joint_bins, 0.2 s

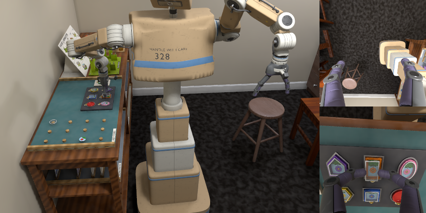R joints -51 57 -96 91 63 -21 65, -262 -401 39, 0 0 -100, 100 -5 0, 23, tips 0 -22 130, 0 18 131. L joints 141 -13 131 110 49 38 -92, 358 387 385, 0 0 -100, 0 -100 0, 126, tips 0 75 146, 0 -74 147. Torso joints 635. Base. Camera 1364 -205 1070, -81 8 -58, 11 99 -1

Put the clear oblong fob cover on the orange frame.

128 128 128 127 128 128 128 17 128 128 128 128 128 128 128 128 128 128 128 128 128 255 128 128 128 128 128 128 128 128 128 128
